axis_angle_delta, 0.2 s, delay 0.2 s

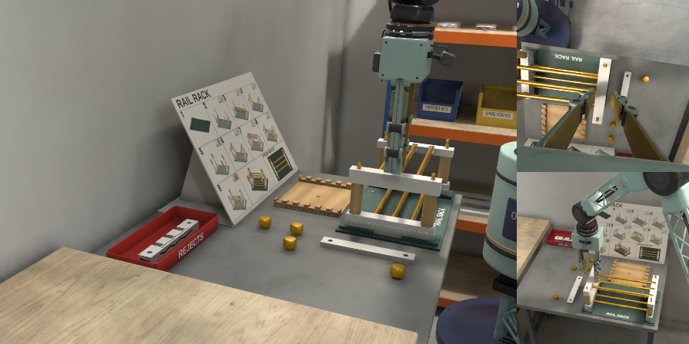R 698 -106 975, 0 0 -100, 94 35 0, 42. Base. Camera 1700 452 1316, -69 -65 -32, -69 72 3

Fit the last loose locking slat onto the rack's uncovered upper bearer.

position: 6.8 0.8 -0.8; rotation: 0.08 1.00 -0.04 0.3; gripper: 4.5
base: 0.0 0.0 0.0
